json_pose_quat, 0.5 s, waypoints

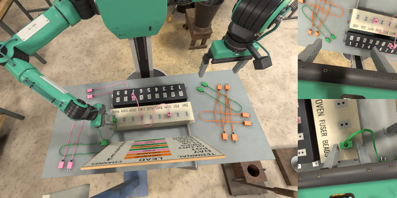R 567 -187 106, 1 50 -86, 100 -2 0, 38. L 544 277 416, 0 0 -100, 0 -100 0, 110. Camera 818 36 818, -44 -2 -90, 9 99 -7
{"right": {"position": [0.567, -0.187, 0.106], "rotation": [0.182, -0.688, -0.678, -0.186], "gripper": 0.038}, "left": {"position": [0.544, 0.277, 0.416], "rotation": [0.000, 1.000, 0.000, -0.001], "gripper": 0.110}}

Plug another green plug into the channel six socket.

{"right": {"position": [0.551, -0.255, 0.199], "rotation": [0.048, -0.773, -0.630, -0.054]}, "left": {"position": [0.544, 0.278, 0.416]}}
